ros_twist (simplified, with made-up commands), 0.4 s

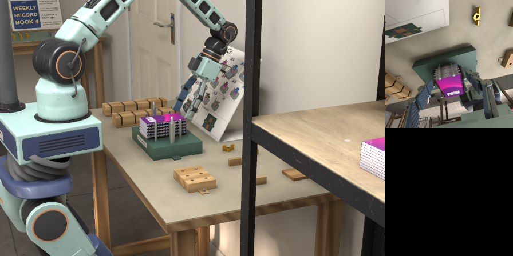R 453 105 113, -48 7 -87, -13 -99 0, 95. Camera -421 -1491 662, 47 82 -32, 87 -49 0

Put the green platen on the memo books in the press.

twist: {linear: {x: 0.054, y: -0.058, z: 0.152}, angular: {x: -0.06, y: -0.05, z: -0.17}}
gripper: {position: 0.095}
